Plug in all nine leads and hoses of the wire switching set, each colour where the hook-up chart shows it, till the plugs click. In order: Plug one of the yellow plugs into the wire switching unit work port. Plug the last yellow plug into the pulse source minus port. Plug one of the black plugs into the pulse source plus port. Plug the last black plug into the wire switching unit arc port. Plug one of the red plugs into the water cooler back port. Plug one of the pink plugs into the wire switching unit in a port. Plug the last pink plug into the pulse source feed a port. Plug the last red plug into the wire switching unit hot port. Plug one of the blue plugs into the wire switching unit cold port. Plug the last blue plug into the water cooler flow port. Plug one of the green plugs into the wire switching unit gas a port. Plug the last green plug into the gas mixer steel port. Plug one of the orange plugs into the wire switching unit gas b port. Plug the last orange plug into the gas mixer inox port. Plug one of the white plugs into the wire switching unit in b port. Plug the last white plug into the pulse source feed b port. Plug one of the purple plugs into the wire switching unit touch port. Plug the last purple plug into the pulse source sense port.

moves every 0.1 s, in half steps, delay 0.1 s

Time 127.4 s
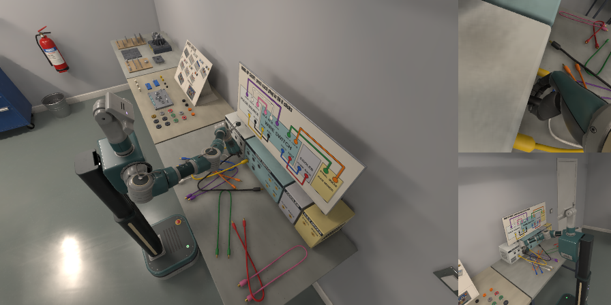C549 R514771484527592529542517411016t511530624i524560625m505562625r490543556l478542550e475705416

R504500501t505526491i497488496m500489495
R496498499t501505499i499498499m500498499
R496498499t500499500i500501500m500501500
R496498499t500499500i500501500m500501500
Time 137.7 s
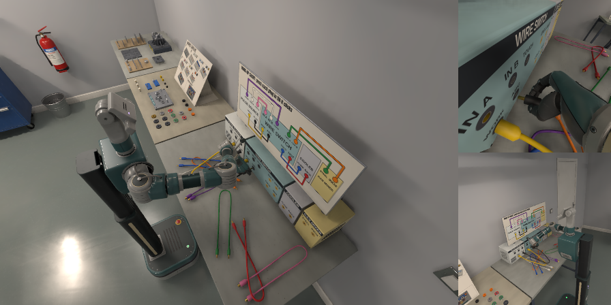C549 R527771446536591522551500414017t512529624i522560625m509562625r490543556l478542551e493693384

hold
Rm497481490
hold
R500498500
R503500497t508539481i496481492
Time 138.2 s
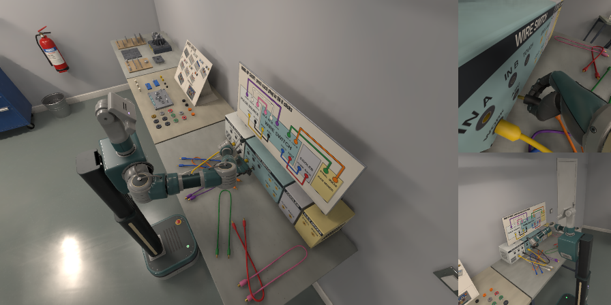C549 R527771446536591522551500414017t513529624i524560625m508561625r490543556l478542551e493693384

R508500496
R508500501500502500500
R507500505500504500500
R504500508501506498500
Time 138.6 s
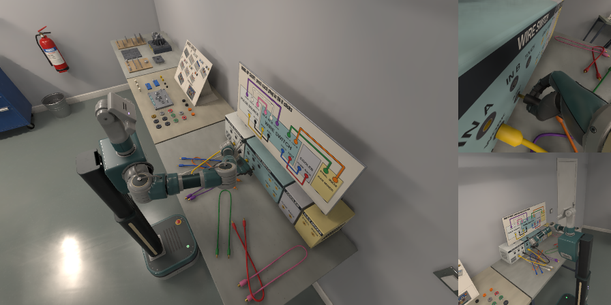C549 R529771446536591521550500414017t515529624i521561625m508560624r490543556l478542551e493694384

R507498511501510496500
R510500514501514496500
R498498499499494502500t508539481i500481492
hold
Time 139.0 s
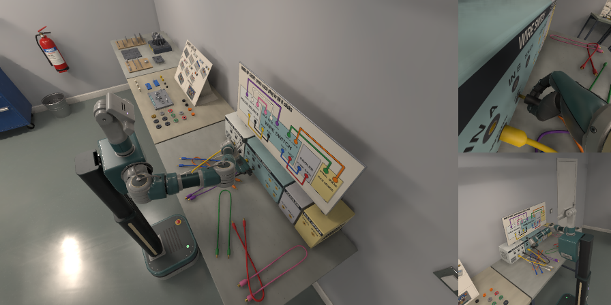C549 R529771446538591519544500410017t513529624i520561625m508561624r490543556l478542551e492695387

R501498496500494500500
hold
hold
hold
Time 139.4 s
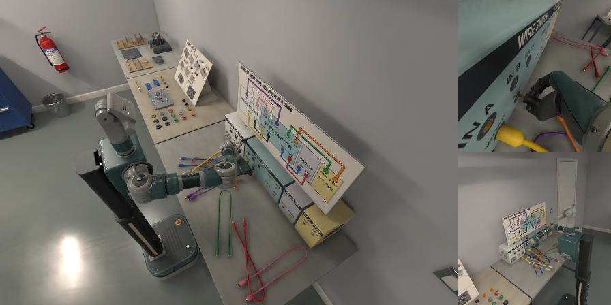C549 R529771446536591521549500413017t515529624i523561625m508561624r490543556l478542551e492694385

R493496497500496500500
R486494493500494500500
R486494493
hold
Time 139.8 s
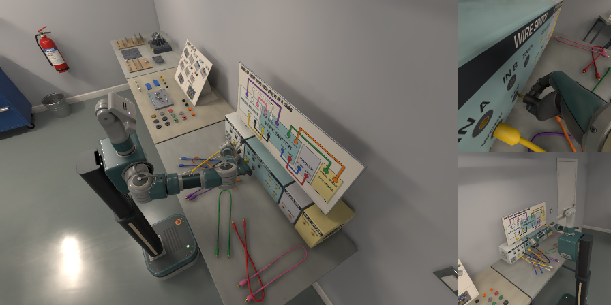C549 R528771445536591522551500414017t516529624i523561625m508560624r490543556l478542551e493693383

R497498503
R502500505
R502500505
R501498503
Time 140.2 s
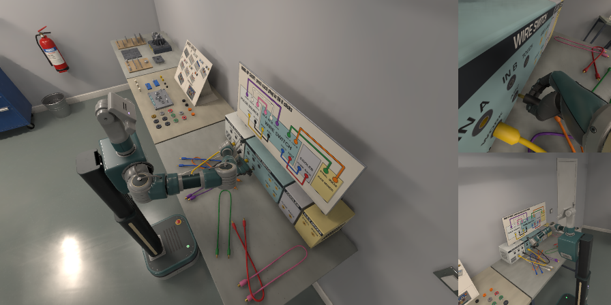C549 R528771445536591522551500414017t516529624i523561625m508560624r490543556l478542551e493693383

hold
Rt505539481m497481489
hold
hold
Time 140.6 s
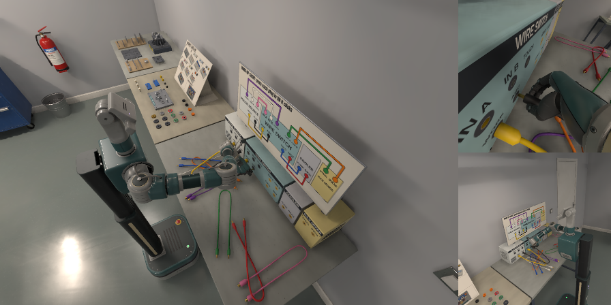C549 R528771445536591522551500414017t516529624i523561625m505560624r490543556l478542551e493693384

hold
hold
hold
Rt502539481m502483491
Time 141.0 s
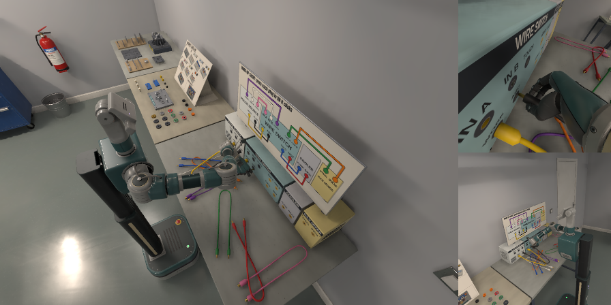C549 R528771445536591522551500414016t517529624i523561625m503558623r490543556l478542551e493693383

hold
hold
hold
hold
Rt501539481m505483490
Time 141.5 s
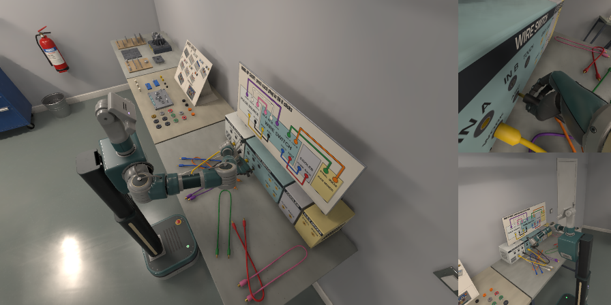C549 R528771445536591522551500414016t517529624i523561625m500558623r490543556l478542551e493693383

R494498504
R490498509t500539481
R494498511
R501498509
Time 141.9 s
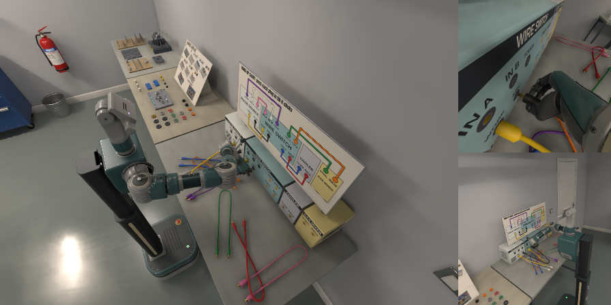C549 R527770446536591522551500414016t517529624i523561625m503559624r490543556l478542551e493693384

R507500505501498498500t499539481
R507500505
R509498503501498498500
R509498505501498498500
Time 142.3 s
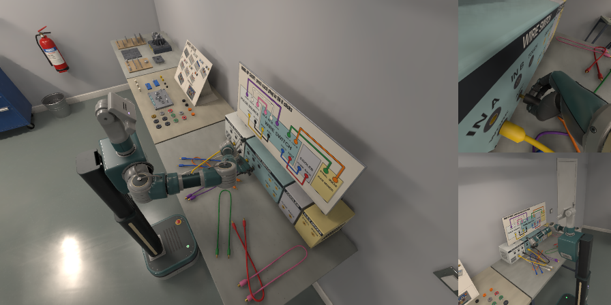C549 R529771447536591522552500415016t515529624i523561625m503560624r490543556l478542551e492694385

R507500505501498498500
R502500505501498498500
hold
hold
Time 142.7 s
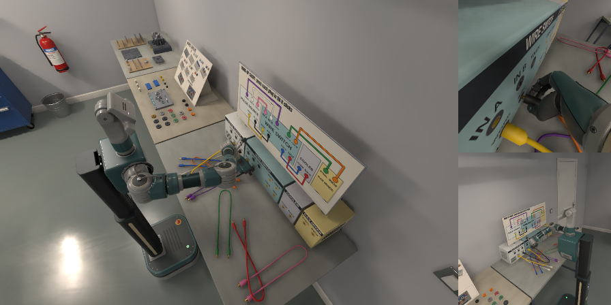C549 R531771448537590523553500415016t513529624i523561625m503561624r490543556l478542551e492694385

hold
R496498505500504500500t502538482m502479488
R496498505500506500500
R500498506
R505498508m499481490
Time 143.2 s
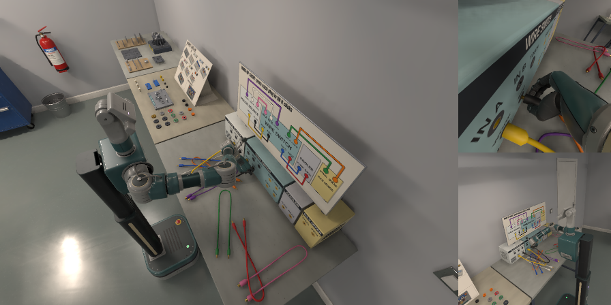C549 R531771448538590522550500413017t513529624i524561625m506561624r490543556l478542551e492694386

R507498509
R509498510m500480489
R511498511m504477487
R513498511503500499500m502478488
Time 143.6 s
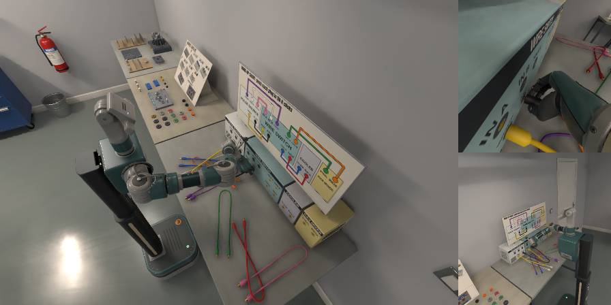C549 R532771448537590521550500413017t511529624i523560625m507561624r490543556l478542551e492694387

R516498514i498482493m497482491
R516498514t506538482m499481490
Rt510539482m500482492
hold
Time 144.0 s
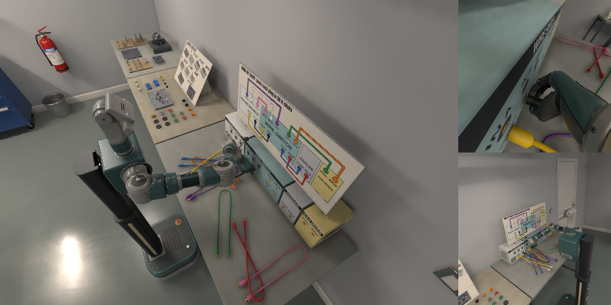C549 R533771449538590521549500413016t508529623i524560625m507562624r490543556l478542551e491695388

hold
R501498503
R493496495500500500500t509529489i497486494m502485493
R493496495t502511497i499495498m501495498
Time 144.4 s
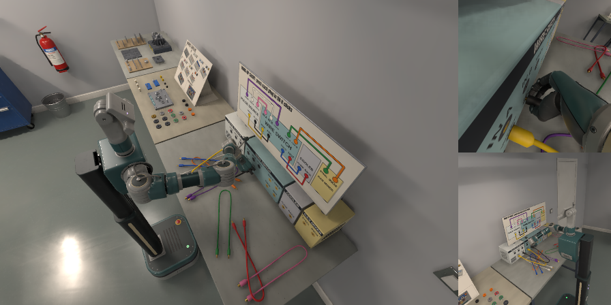C549 R533770449538590522550500413016t509529623i524560625m503562625r490543556l478542551e492695388

Rt499500500i500501500m500501500
Rt499499500m499501500
Rt499499500i500501500m499502500
Rt499499499i500502500m499502500
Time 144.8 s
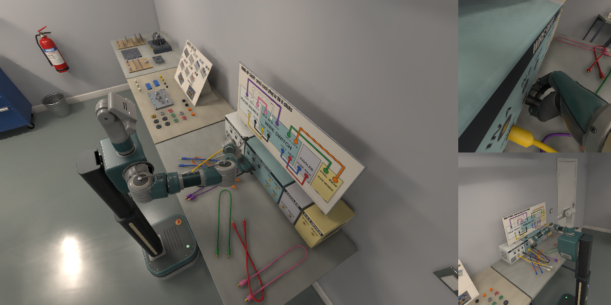C549 R532770449538590522549500413021t508526624i524562625m503563625r490543556l478542551e492694387

Rt500496499i500506500m500506500r500499501l500499501
Rt504495500i500507500m502506500r500499502
Rt506496501i500506500m503505500r500498506l501498505
Rt505499501r500499504l501499504
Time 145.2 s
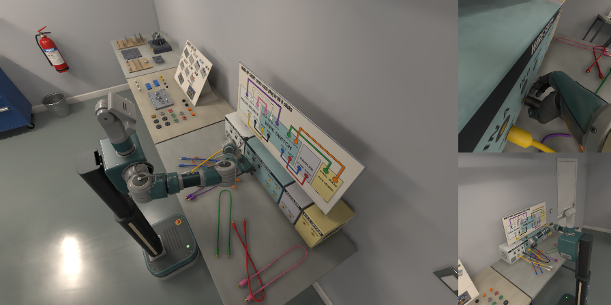C549 R532770448538590522549500413032t510522623i524568625m504569625r490542557l478541552e492694387

Rl501499506
Rt502502500m501500500r500498503
R496500500501500498500r500498503l500499504
R492500499502500494500r500499503l500500502
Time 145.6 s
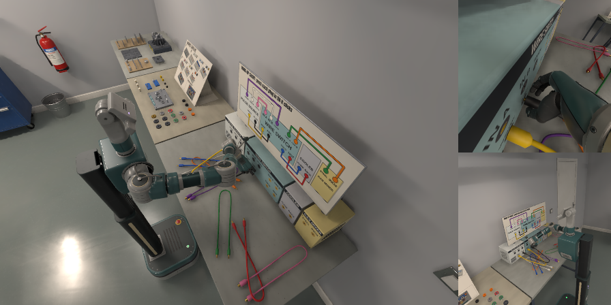C549 R532770449538590522549500413033t514522624i524570625m506571625r490540562l479539558e492694387

R488502498506502489500r500500502
R487502500507502488500
R487502500507502488500r500501501
R489500500505502491500r500501501
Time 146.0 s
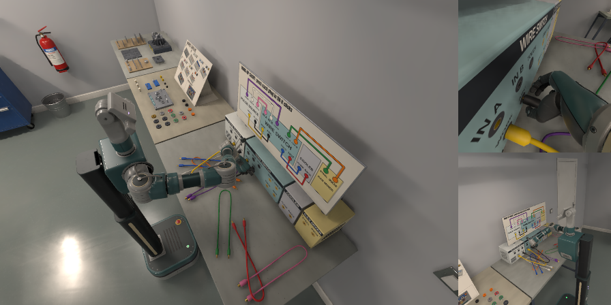C549 R531770448544586525548500413033t515523624i524570625m506571625r490539565l478539560e492695386

hold
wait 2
Rt500504500i500496500m500495500
hold
Rt500504500i500496500m500495500
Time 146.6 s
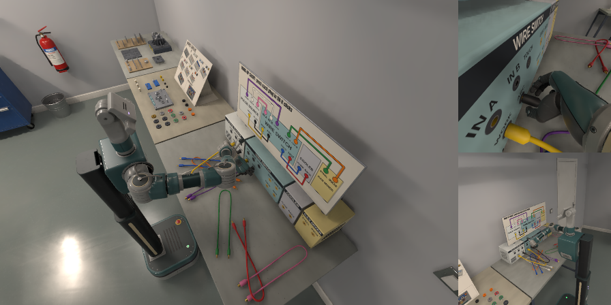C549 R530771448547585526548501412031t515523624i524570625m506570625r490540566l478539560e492695386

Rt500503500i500496500m500495500
Rt500503500i500496500m500495500
Rt500503500i500496500m500495500
Rt500499500i500496500m500500499
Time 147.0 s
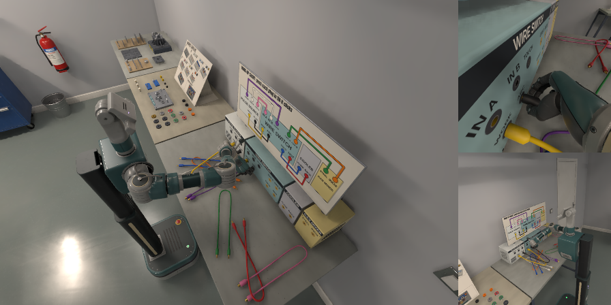C549 R530771448547585526548501412021t515527624i524564625m506564626r490540566l478539560e492695386

Ri500496500m500501499
Rt500502500i499500500m500498499
R497500501t501517496i498494498m500490497r500500499l501500499
Rt503532488i497486494m499483493r500500497l501500497
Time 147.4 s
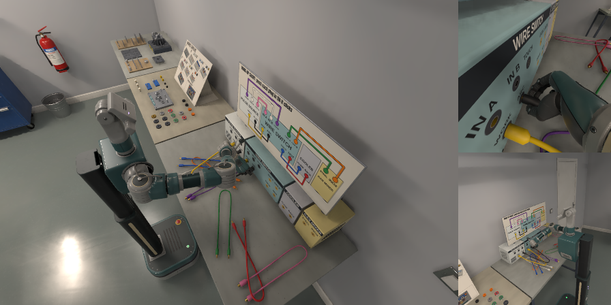C549 R530770448547585526548501412020t515527624i524562625m506563625r490540566l478539560e492695386

Rt505540481i497480492m499479490
Rr500500497l501500497
Ri497481492m497479489r500500497l500500498
Rl500500498
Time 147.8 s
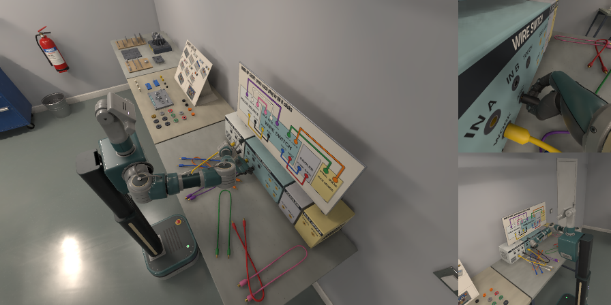C549 R530771448547585526548501412015t516530624i524560625m511562625r490540562l479539556e492695386

Rt504539481r500500497l500500498
hold
R499500502m497478489r500501497l500501498
R505500504
R509500505
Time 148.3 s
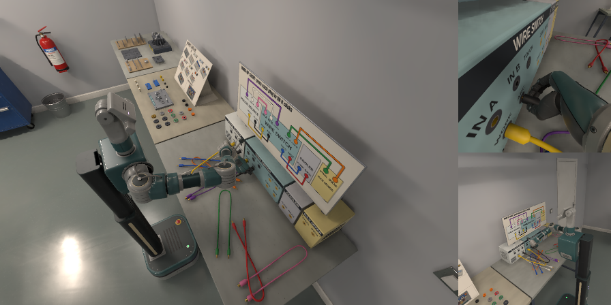C549 R530770448547585526548501412015t515530624i523560625m509562625r491540559l479540554e492695386

R514500507i497483493r499501499l500501498
R517500511
R519500511
R517500511r500501499l500501499
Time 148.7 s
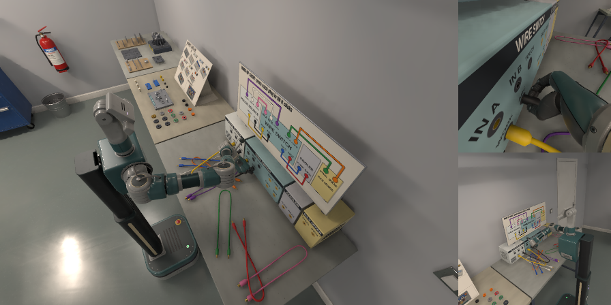C549 R531770449546585526548501412015t514530624i523559624m511561625r490541557l478541551e492695387

R521502512i497483493m494480491
R525502514
hold
R516508508
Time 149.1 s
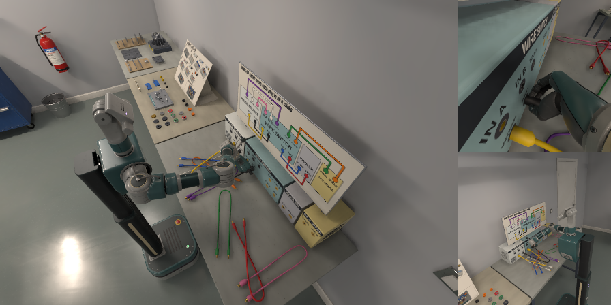C549 R533769450546585526548500412014t508530623i521558624m500562625r490542556l478542551e491695388

hold
hold
R507502505t508527490i500490496m506485493r500501500
R499498502t502507499i500498499m502497499r500501500
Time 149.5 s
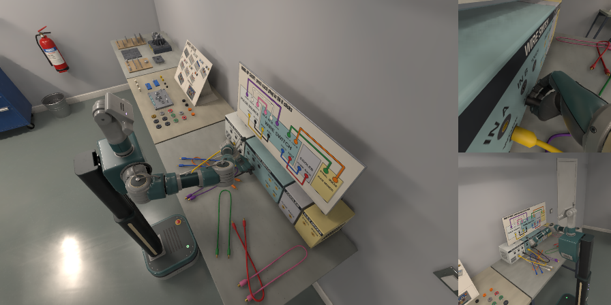C549 R533769450546585526548500412014t507530623i521557624m499562625r490542556l478542551e492695388

R499496502t500499500i500501500m499500500r500499500
Rt499499500i499501500m498501500r500499500
Rt500498499i499502500m499501499
R496496500i500503500m498502499
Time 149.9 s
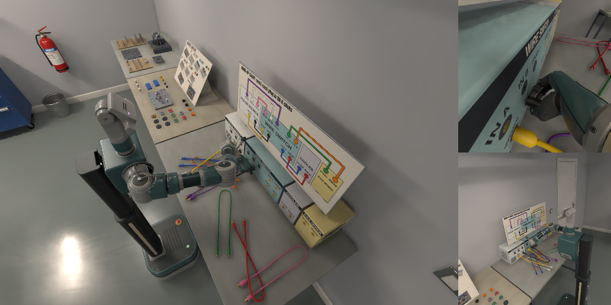C549 R533769450546585526548500412018t506528624i521559624m499564626r490542556l478542551e492694387

R489482496t504494500i501509501m500507500r500500503l500498503
R480466490t505496501i502509501m503506500r500499504l500499503
R465448480t506497501i502507501m505505500r500499503l501498506
R448442472t504499501m505501500r500499505l501500504
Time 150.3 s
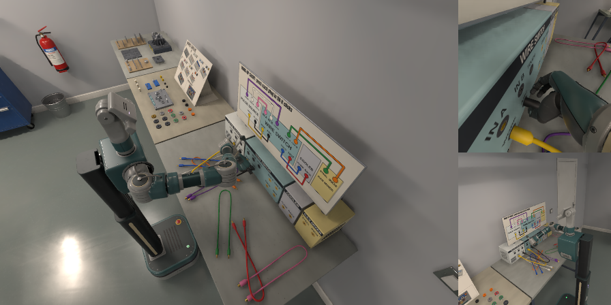C549 R531764449547585526548501412030t510523624i522568625m500570625r490541559l478541553e493692386

R432446464t503500500m504500500l500500503
R417458458t502500500i501501500m503499500r500500504l500500502
R415468458r500500502
R423474461r500500502e498446493
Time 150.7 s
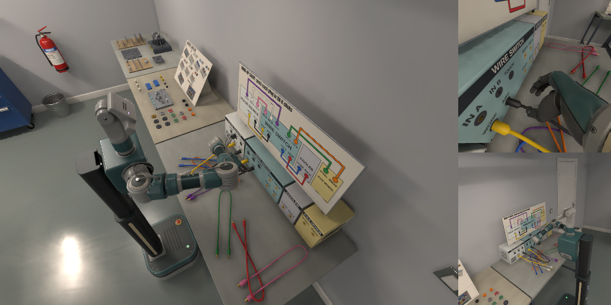C549 R516754441547584527548501412032t514523624i524570625m506571625r490540564l478540558e494685378

R441482469r500500502l500500501e494438511
R458484480e495460507
R476494489
R491498495l501499501
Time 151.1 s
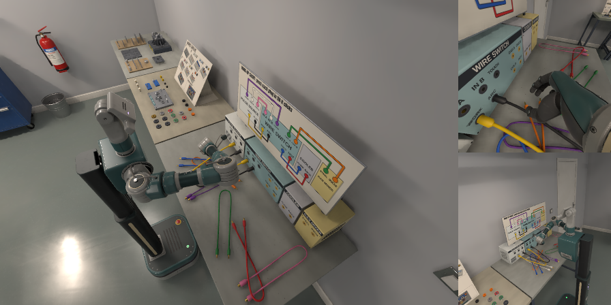C549 R505750435547584526548501412032t515523624i524570625m506570625r490540566l478540559e494676377

R496500499
hold
R496498500498500499500
hold
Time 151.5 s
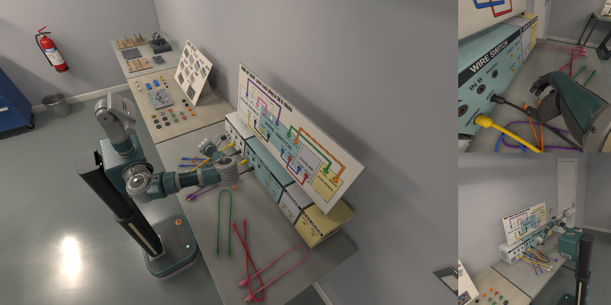C549 R505750434547585526548501412032t515523624i524570625m506570625r490540566l479539560e494676377

R497500501
B499499500
B494494500
B484484500
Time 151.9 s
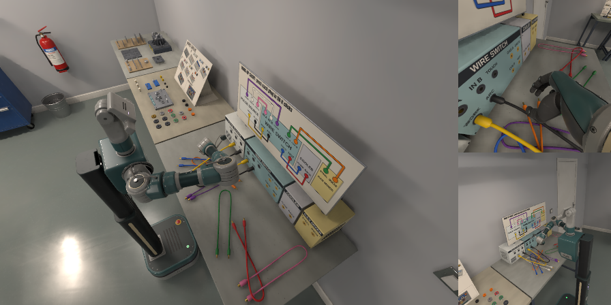C549 R505750434547585525548500412032t515523624i524570625m506570625r490540566l479539560e494676377

B473473500
B464464499
B460459499
B460459500
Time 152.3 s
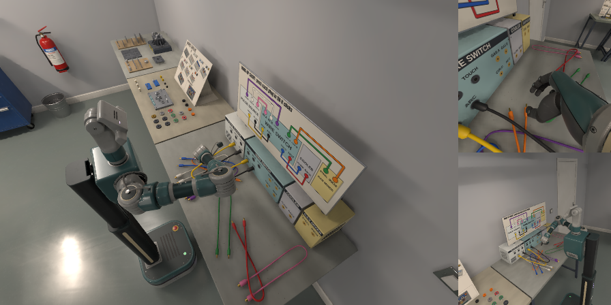C549 R499750418547585525548500412032t515523624i524570625m506570625r490540566l479539560e490676364

B464463500
B471471500
B481481500
hold
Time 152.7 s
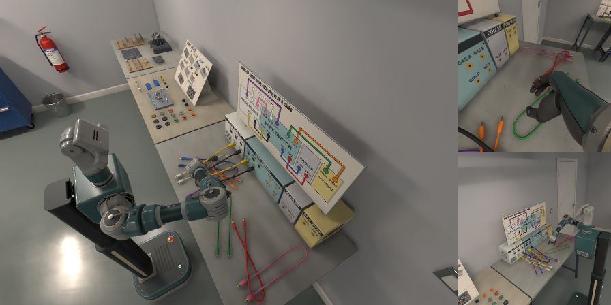C549 R494750397547585526548500412032t515523624i524570625m506570625r490540566l479539560e484676343

hold
hold
hold
hold
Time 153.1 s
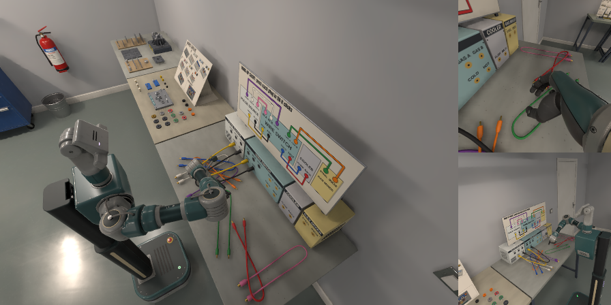C549 R494751398547585525548500412032t515523624i524570625m506570625r490540566l479539560e483676341

hold
hold
hold
hold
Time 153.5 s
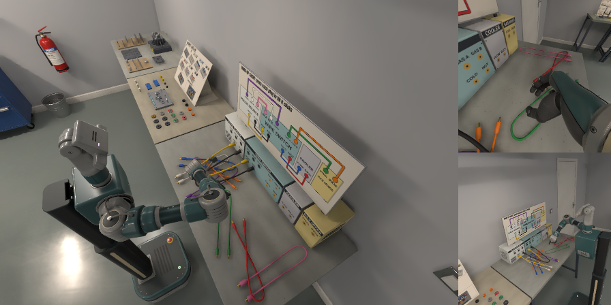C549 R494750397547585525548500412032t515523624i524570625m506570625r490540566l479539560e483676340

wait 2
Ri500502501
Rt500492502i498511502m500492496
Rt500479502i496523502m499481479
Rt501471500i496529499m500475460
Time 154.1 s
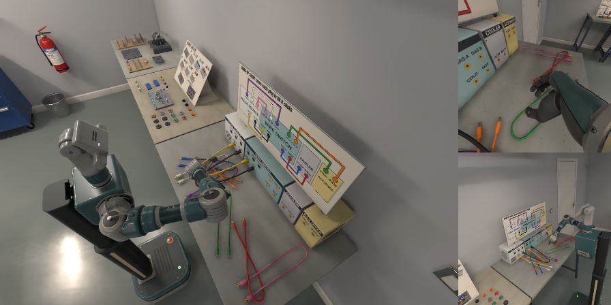C549 R494750397547585525548500412038t514518625i523577627m506565622r490540566l479539560e483676340

Rt500474497i494523496m500484459
Ri495512496m501495476
Rt500493498m501498491
Rm500499495
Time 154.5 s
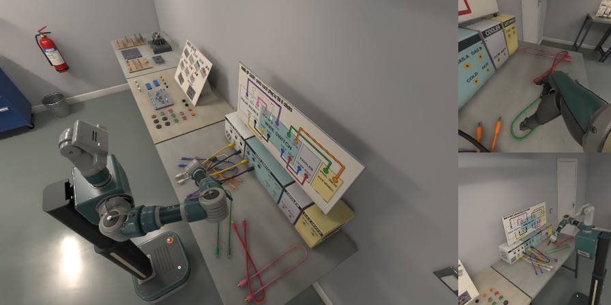C549 R494750397547585525548500412068t515490623i516602625m506544578r490540566l479539560e483676340

hold
R499500497t500508501i499498500
R509500486t500513501i499493500
R521502472500498500500t500515501i500490500
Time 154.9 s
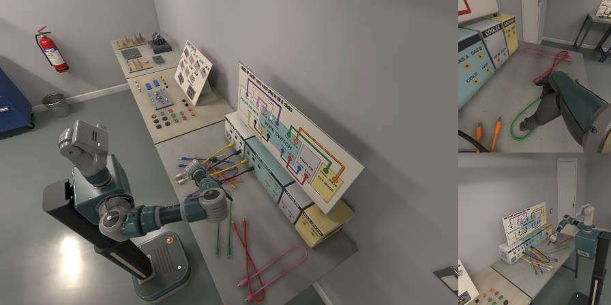C549 R494750396547585525548500412063t515493624i515598626m506543574r490540566l479539560e483676340

R537506452500488500500t500513500i500493499
R546510440501476498500t500513500i500492499
R547510436499464497500t500513500i500489500
R542510443499458497500t500512500i500488500
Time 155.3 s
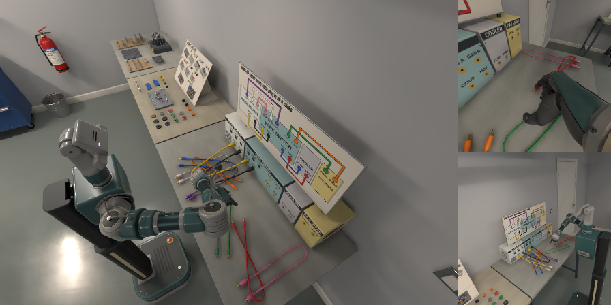C549 R503752386544584531558500418040t515510624i515587625m506543574r490540566l479539560e484674327

R538512450498454499500t500510500i500488500e483508379
R534516455500454500500t500498500i500499500e474532369
R534518455501454498500t501508499i501489499m501500499r500500499l500500499e463544369
R532518459501454498500t500499500i500497500m501500500r499500500l500499500e454546376
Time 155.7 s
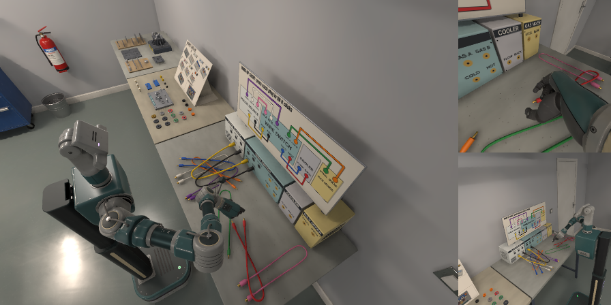C549 R510755376532585543581499442027t515518624i515576626m506543574r490540566l479539560e480676302

R529516462501454498500t500503500i500495500l500500501e449540391
R528518465501454496500t500507499i500493499r500500499l500501500e447538406
R524522470501454496500t501522495i502479494m500500497r500500497l500501498
R520526475501454498500t500499500i499500500m499501500r501500500l501500500
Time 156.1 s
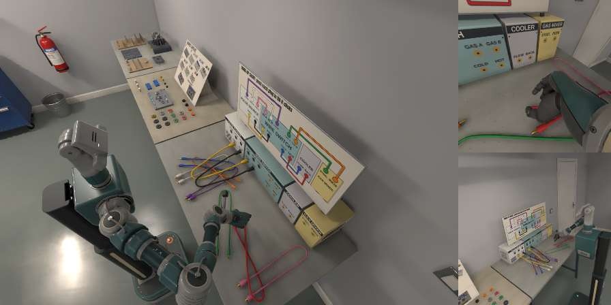C549 R516759368517584551596498473014t515525624i516566625m507543574r490540566l479539559e470684279

R514536486501460498500t499494502i499508502r500500501l500499501
R510546491501470498500e480540480
R504546495500482500500t500496501m500500501e487550489
R501538498502494501500e490542492
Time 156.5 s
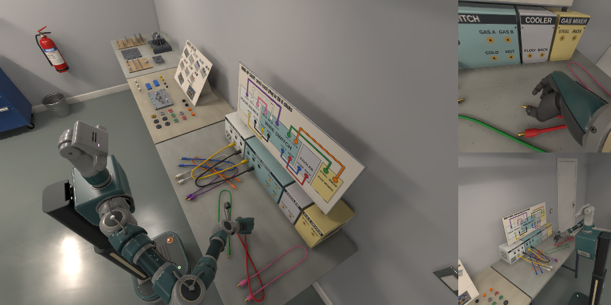C549 R519768365504584554600497499018t515524625i515569625m506544574r490540566l478539560e465689272

R499520502e496524499
R497510501e499514502
Re498506499
hold
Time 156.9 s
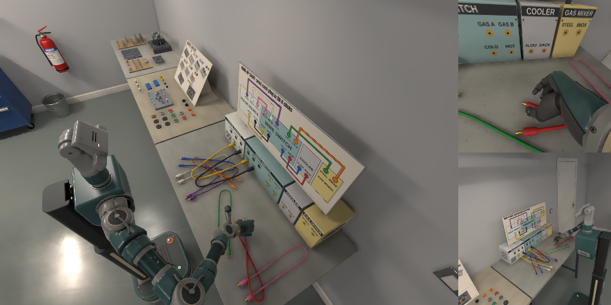C549 R519772365503584555600497500018t515523625i515570626m506544574r490540566l478539560e464695272

hold
R495506502500498500500t500503500i500498500
R492514504t500506499i500495499m500500499l501500499e494522498
R492524504500498500500t500503500i500498500m500499500l501500500e488538493
